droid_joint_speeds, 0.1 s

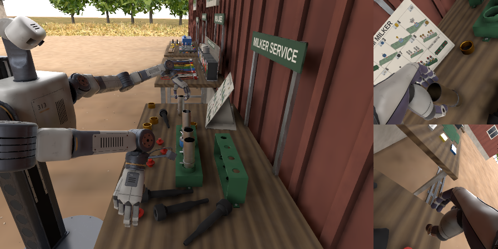R joints 106 28 -117 96 -96 102 -40, 540 -217 100, -11 -2 -99, 19 -98 0, 36, tips 15 21 125, 24 72 126, 6 72 125, -10 40 66, -22 39 59. L joints 38 75 -4 39 87 -82 -60, 433 769 130, 0 0 -100, -98 20 0, 57, tips 15 -11 124, 21 -83 125, 4 -83 125, -12 -83 122, -28 -85 109. Torso joints 589. Base. Camera 797 -680 641, -20 88 -43, 97 22 1

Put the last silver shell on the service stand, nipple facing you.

[0.00, 0.00, 0.00, -0.01, 0.00, 0.00, 0.00, 0.62, 0.000, 0.000, 0.000, 0.000, 0.000, 0.000, 0.000, 0.000, 0.000, 0.000, 0.000, 0.000, 0.000, 0.000, 0.000, 0.03, -0.02, -0.02, -0.02, -0.02, 0.01, -0.01, 0.40, 0.000, 0.000, 0.000, 0.000, 0.000, 0.000, 0.000, 0.000, 0.000, 0.000, 0.000, 0.000, 0.000, 0.000, 0.000, 0.000, 0.000, 0.000, 0.00]
